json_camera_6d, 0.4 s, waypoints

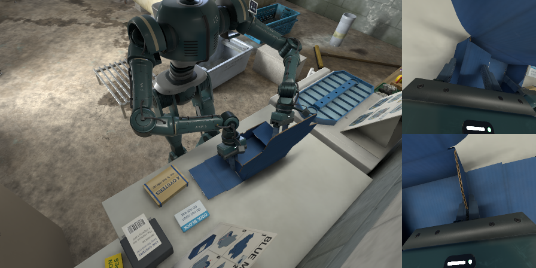R 137 133 914, 17 86 49, -84 38 -38, 3. L 333 24 951, -5 95 32, -74 18 -65, 59. Base. Camera 802, 4 -64 -77
{"right": {"position": [0.137, 0.133, 0.914], "rotation": [0.511, 0.347, -0.787, -0.844, 0.379, -0.380], "gripper": 0.003}, "left": {"position": [0.333, 0.024, 0.951], "rotation": [0.674, 0.264, -0.690, -0.738, 0.182, -0.650], "gripper": 0.059}, "base": [0.000, 0.000, 0.000]}

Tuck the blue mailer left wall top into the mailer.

{"right": {"position": [0.136, 0.136, 0.920], "rotation": [0.524, 0.332, -0.784, -0.835, 0.382, -0.396], "gripper": 0.000}, "left": {"position": [0.335, 0.041, 0.966], "rotation": [0.535, 0.306, -0.787, -0.831, 0.361, -0.424], "gripper": 0.046}, "base": [0.000, 0.000, 0.000]}
